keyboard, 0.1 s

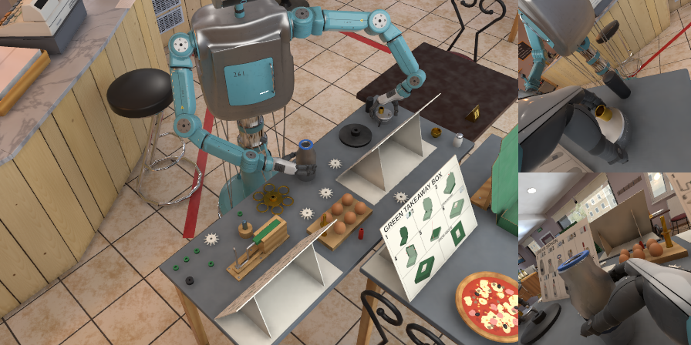R 75 1397 1343, 73 34 59, 63 0 -77, 88, tips 15 -4 125, 21 98 126, 4 99 125. L 445 1455 1659, 0 100 0, 100 0 -1, 85, tips 15 3 124, 21 -97 126, 4 -97 126. Base. Camera 1486, -5 73 68, 100 7 0

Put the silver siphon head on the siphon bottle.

R> d1 w2 z2 L> f2
